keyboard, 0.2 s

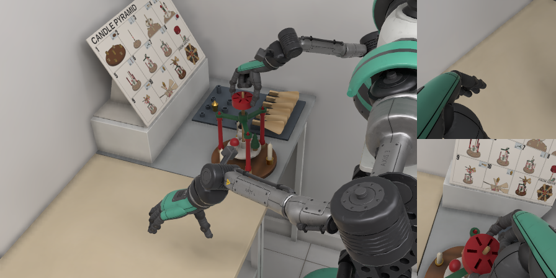R 56 832 1228, -20 96 -21, -73 -1 68, 38, tips 15 11 124, 15 84 126, 6 45 63, -10 43 55, -22 42 50. L -102 848 754, 1 100 0, 94 -1 -35, 96, tips 15 12 123, 21 -106 124, 4 -106 125, -13 -107 122, -28 -104 102. Base. Camera 1075, -3 62 78, 100 6 0

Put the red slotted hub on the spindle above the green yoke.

R> f3 x15
